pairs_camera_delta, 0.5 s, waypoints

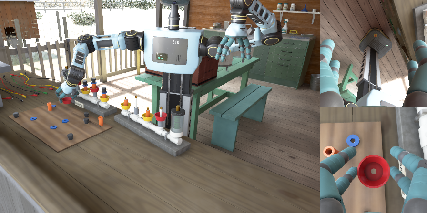R -529 -56 1367, -51 50 70, 66 -29 69, 49, tips 18 -33 131, 19 32 131, -19 33 131, -19 -33 131. L 305 -208 1020, -3 92 40, -93 13 -35, 112, tips 19 66 131, 19 -66 131, -19 -66 131, -19 66 131. Base. Camera 1465, 3 -92 -40

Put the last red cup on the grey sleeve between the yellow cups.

R: position x=+42 y=+0 z=-53 rotation rx=+0.5 ry=-16.2 rz=-7.1 grip=+1 thumb thumb_x=+0 thumb_y=+0 thumb_z=+0 index index_x=+0 index_y=+0 index_z=+0 middle middle_x=+0 middle_y=-3 middle_z=-1 ring ring_x=+0 ring_y=+3 ring_z=-1 | base forward=+0 left=+0 turn_left=+0.0
